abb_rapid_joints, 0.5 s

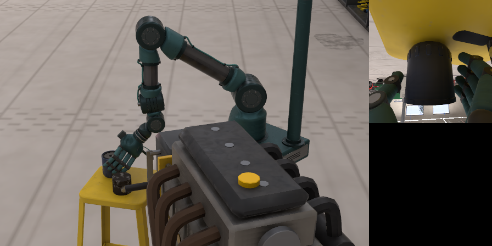R joints 37 51 137 0 -53 -90, 452 -329 707, 56 -43 -71, 60 80 0, 94, tips 0 -58 144, 35 53 147, 12 55 147, -12 54 147, -35 53 147. Camera 1616 1356 1803, -62 -67 -41, -73 68 0
MoveAbsJ [37.2,51.0,137.3,0.1,-53.3,-90.0], vmax, fine, tool0;
g_MoveTo 94.3;
Set_thumb [0.0,-58.1,144.5];
Set_index [34.5,52.7,146.7];
Set_middle [11.5,54.8,147.4];
Set_ring [-11.5,54.0,147.1];
Set_little [-34.5,52.6,146.8];

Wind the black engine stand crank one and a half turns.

MoveAbsJ [37.1,47.4,138.8,0.3,-51.3,-89.8], vmax, fine, tool0;
g_MoveTo 93.4;
Set_thumb [0.0,-54.9,144.5];
Set_index [34.5,53.7,146.5];
Set_middle [11.5,54.1,146.5];
Set_ring [-11.5,55.1,147.0];
Set_little [-34.5,53.9,146.5];
